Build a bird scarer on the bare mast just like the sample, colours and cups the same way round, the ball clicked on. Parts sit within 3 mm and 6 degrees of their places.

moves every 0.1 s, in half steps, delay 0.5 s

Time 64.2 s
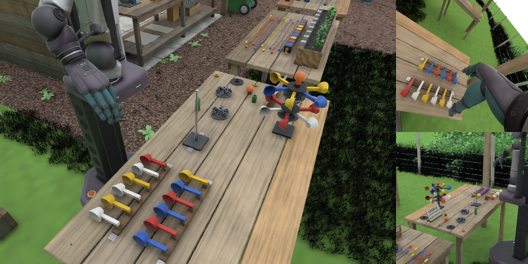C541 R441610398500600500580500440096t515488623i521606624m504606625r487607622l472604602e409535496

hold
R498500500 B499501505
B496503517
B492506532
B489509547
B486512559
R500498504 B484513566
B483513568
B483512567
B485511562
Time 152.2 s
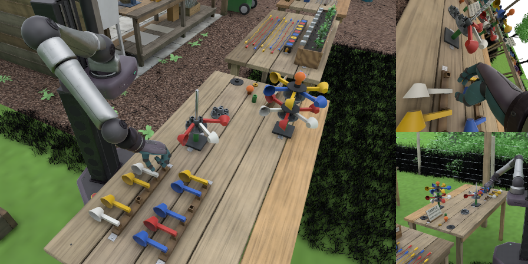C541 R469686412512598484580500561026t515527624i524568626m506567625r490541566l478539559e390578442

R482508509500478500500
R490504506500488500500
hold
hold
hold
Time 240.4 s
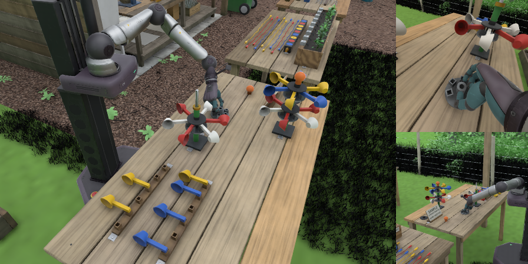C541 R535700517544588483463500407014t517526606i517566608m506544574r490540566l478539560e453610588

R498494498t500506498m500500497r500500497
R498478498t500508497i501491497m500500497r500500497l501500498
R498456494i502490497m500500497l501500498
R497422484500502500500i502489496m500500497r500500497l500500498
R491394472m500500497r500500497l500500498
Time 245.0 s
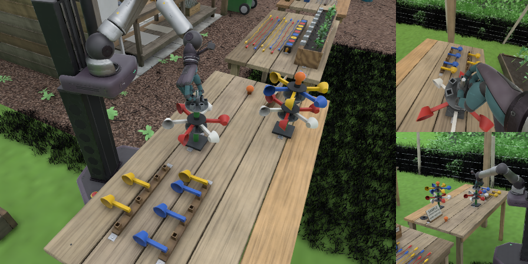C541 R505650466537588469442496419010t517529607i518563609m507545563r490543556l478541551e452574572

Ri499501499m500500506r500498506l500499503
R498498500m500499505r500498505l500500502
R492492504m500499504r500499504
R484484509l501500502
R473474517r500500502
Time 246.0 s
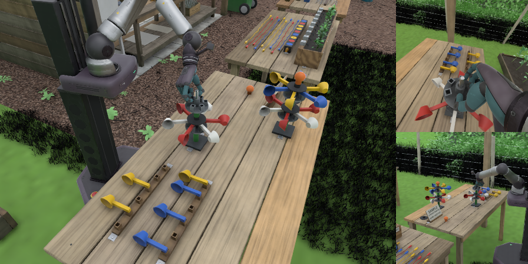C541 R504650467537588469442496419025t516519607i516575607m507543574r490541565l479539557e451574572

hold
hold
hold
Rt500500501i500501502m500500501
Rt501495508i500507510m499501511
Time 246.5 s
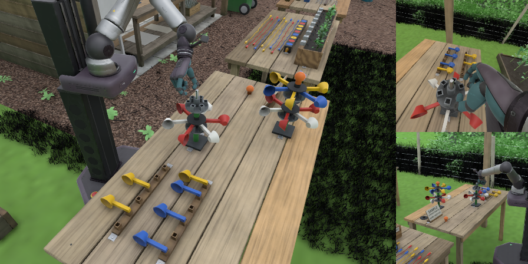C541 R499645470537588470442497419025t516519607i516575607m507543574r490540566l478539559e444570575

Rt503485516i501519517m498513534
Rt500475515i505526514m499544547
Rt499475508i507521506m501558537
Ri506509500m502548516
Rt498492499i503503499m501526502
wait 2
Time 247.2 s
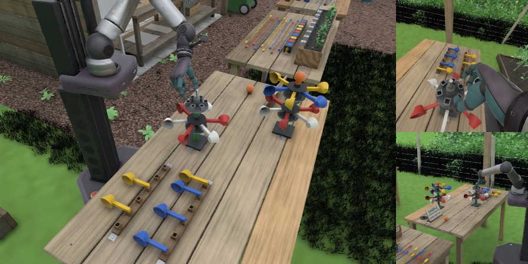C541 R498644470536588470442496419044t518510619i516590623m505548599r490540566l478539559e444569575

R483494489504498502500t500512501i501486501m500489499
R465488478508496506500i500484501e487460469
R440486457513494515500t500515501i500487501m500489500
R421488438515492519500t500513500i500489500m500488500
R414504420517490521500t500513500i500488500m500488500
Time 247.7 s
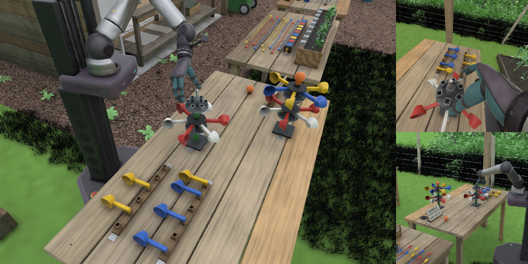C541 R498644470536588470442496419096t515488623i523605624m506606626r490540566l478539559e444569575

R412522408517492521500t500513500i500490500m500488500
R419542400515492521500t500512500i500488500m500488500
R425554396513494519500t500510500i500488500m500488500
R433562397511494517500t500509500i500494500m500488500
R437568395509494514500t500504500i500495500m500495500
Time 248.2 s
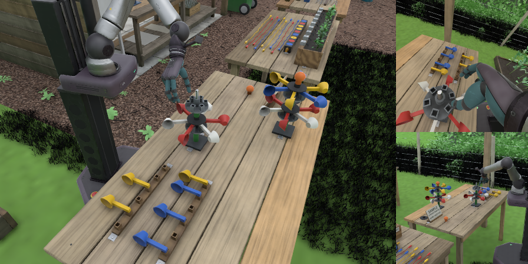C541 R489643463530593478445497416066t515507624i524585626m506589625r490540566l478539559e442561568

R441572395507496512500t500503500m500495500
R445576395508496510500t500500499i500498500m500499500
R447578395508496508500t500505499i500496499m500496499r500500499
R449582397506496508500t500502500i500500499m500499500r500499500
R453584398506498508500t500505499i500497499m500497499r500500499
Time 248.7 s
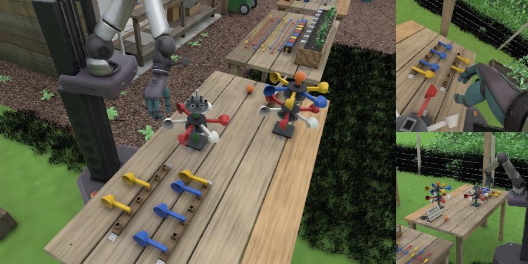C541 R473652443518598489450499413032t515523624i524570626m506571625r490540566l478539559e450554546

R457586400504498506500t501510498i499496499m500495499r500500497l500500498
R461586404504498504500t501513497i499493499m500493498l501500497
R464582412502498504500t499496501i500503501m500502501r500500501l500500501
R471570431l500500502
R480556451
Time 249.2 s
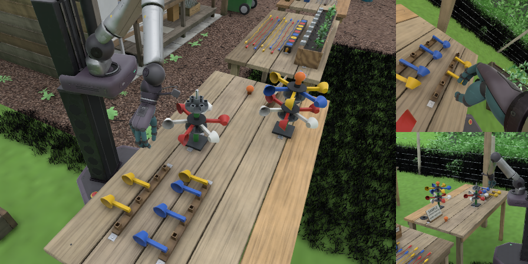C541 R462669422511599495453500412025t515527624i524566625m506567625r490540566l478539559e462558519

R489534473500500500500
R495516488
hold
hold
hold
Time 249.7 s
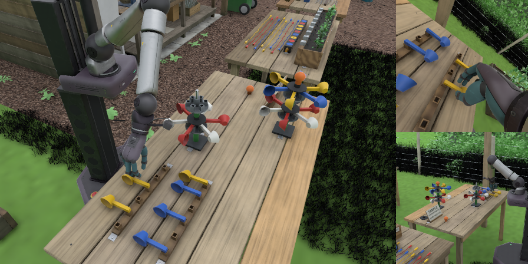C541 R455685404507600497454501411023t515528624i523566625m506566625r490540565l478539559e467570494

hold
hold
R500498502
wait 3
R500510502
R500520502
R502532502
R500534500t501505500i500495500m500495500
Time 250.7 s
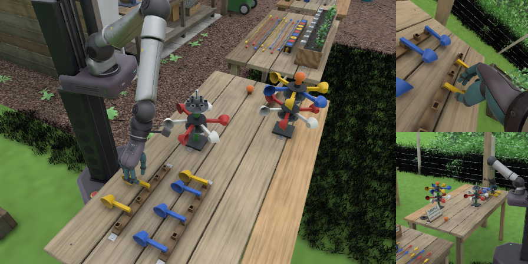C541 R454689401507600497454501411026t514526624i523567625m506567625r490540566l478539559e468573489

R500530500
R498522500i500495500m500495500
R500514500t500504500i500495500m500495500
R498506502i500495500m500495500
Rt500503500i500495500m500495500
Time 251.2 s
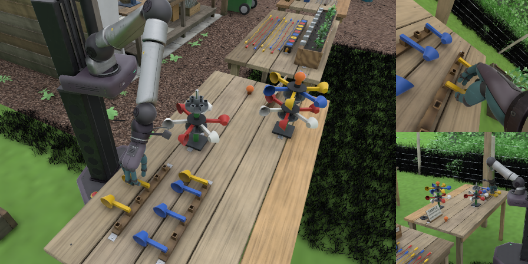C541 R455692402507600497454501411026t514526624i523567625m506567625r490540566l478539559e469575489

Rt500504501m500499500
Rt500502500i500499499
R500498502t500506498i499495498m500496498
R498488502t501513495i499491497m500491496r500500497l501500497
R498476502t502518493i498489496m500489495
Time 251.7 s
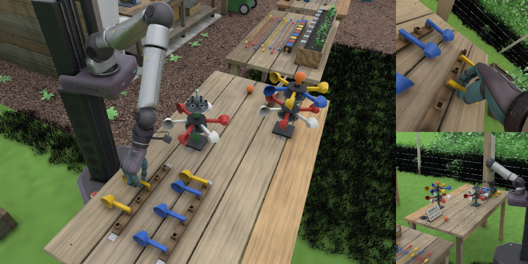C541 R455696401507600497454501411011t515533624i524559626m506559626r490540566l478539559e471579487

R496460502r500500497
R496452504t501519493i498489496r500500497l501500498
R498450504498496500500l501501498
R502450506500492502500r500500497l500500498
R512444511500484502500t502519493r500500497l500500498
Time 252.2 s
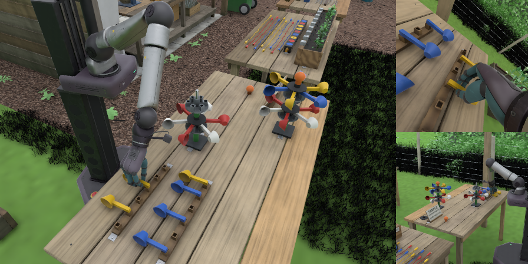C541 R455695401507600497454501411007t515535624i524557626m506557625r490540564l479539558e471579487

R523434515500476502500
R535424524500466502500m498490496r500501497l500501498
R543420532500458502500
R548420538500454502500
R550424542500452502500r499501499l500501499
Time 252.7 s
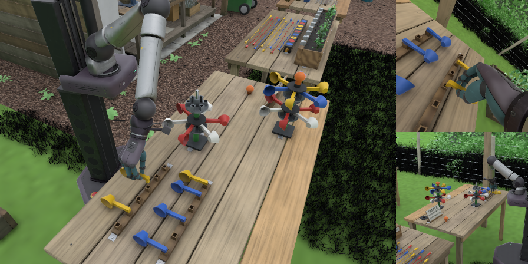C541 R455686402506600497457500410007t515535624i524556625m507557625r490540560l479540554e468572491

R552430545500452500500
R552432547500450500500
R552436549500450502500r500502499
R550440550498450502500
R549444554498452502500
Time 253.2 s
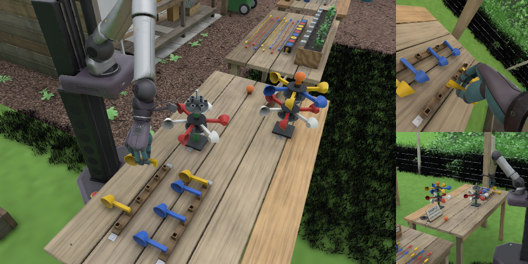C541 R463671408505600498481499402007t515535624i524556625m506556625r490541557l479541552e458558498

R547446556498452500500
R547448558500452500500
R547450560500450500500
R547454564498450502500
R547456566498450502500
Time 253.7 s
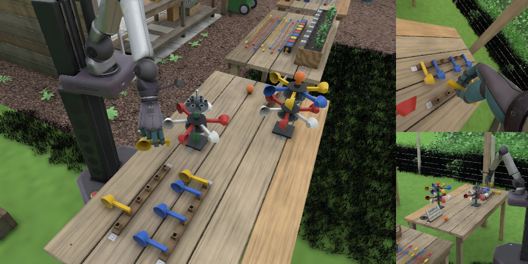C541 R474658418504600500517499401007t515535624i524556625m506556625r490543556l478541551e442546503

R547458570498452500500
R545462572500452500500
R544466574500452500500
R542472574498450500500
R539480570498452500500
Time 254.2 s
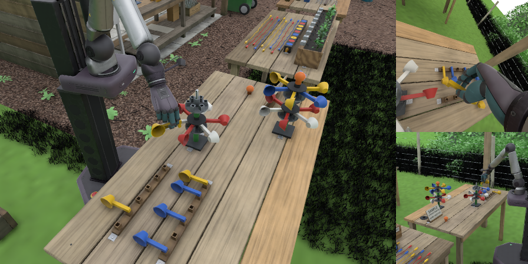C541 R484648430503600500549498413007t515535624i524556625m506556625r490543556l478541551e426539505

R533488564498456500500
R524498547500464500500
R515504529500472500500
R505504514500482498500
Rt503520492i497490496
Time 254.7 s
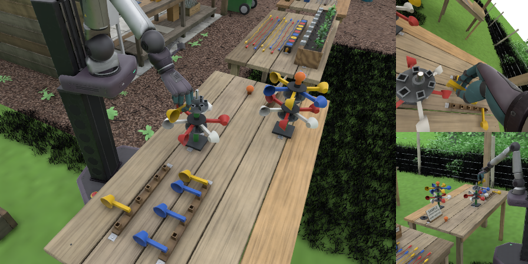C541 R494641445503600500576498435007t515535624i524556625m506556625r490543556l478541551e415537505

hold
hold
R498500500
hold
hold
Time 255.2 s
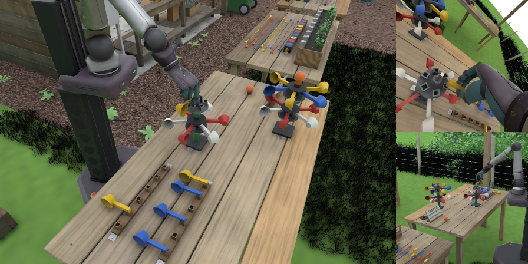C541 R498641452503600499588497453007t515535624i524556625m506556625r490543556l478541551e412537502

R498502498500496500500
R500504496502494500500
R500508496502494502500
R498512498
R498516500500498500500
R498520502
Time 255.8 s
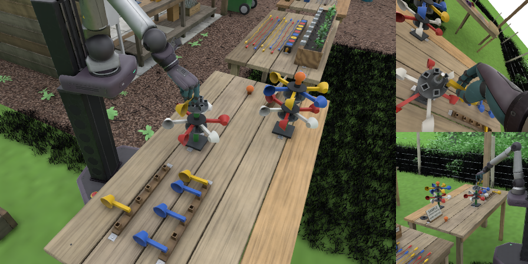C541 R498641452503600499589497454007t515535624i523557625m505556625r490543556l478541551e411537501

R498524500
R498524500
R498520500
R498516500
hold
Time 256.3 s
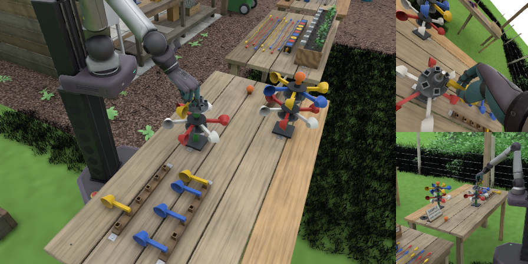C541 R498643452502600500590498457007t515535624i523557625m505556625r490543556l478541551e412537498

R498504500
hold
hold
R498502502t501510497i499495498m500495498
Rt500499500i500499500m500499500
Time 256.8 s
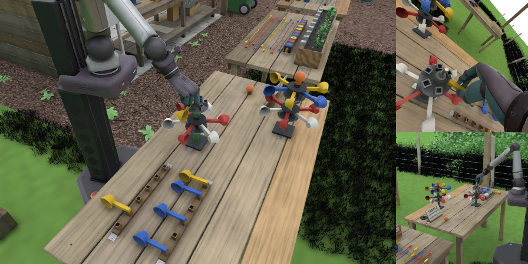C541 R498648452503600500590498457007t515535624i523557625m505556625r490543556l478541551e413538495

R498502500t500498500i500502500m500502500
R498498500t500496500i500504500m500504500
R498480500t500492500i500510500m500511500r500499502l500499502
R498462502t500492500i500509500m500510500r500497503l500499504
R498454500t500496500i500506500m500506499r500499505l500499503
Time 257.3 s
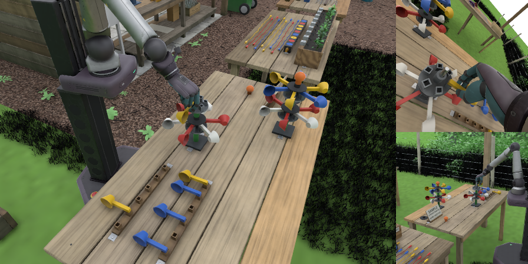C541 R498648452503600500590498457007t515534624i523557625m506557626r490543556l478541551e413539495

R496460500500496500500r500499503l501499505
R498472498498490500500t500501500m501500500l501499504
R502482498498480502500r500499505l501499504e483504483
R510488494496470502500e484510463
R517490489494460502500r500500504
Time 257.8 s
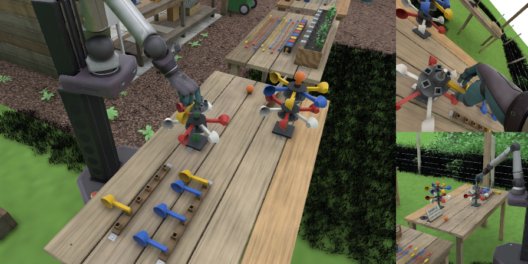C541 R498645452503600500590498457026t515525624i523567625m506567626r490541558l478540554e413538496

R525492481494456502500
R531496473494452502500
R538504466494452502500
R540512460492450500500
R540524454492450500500
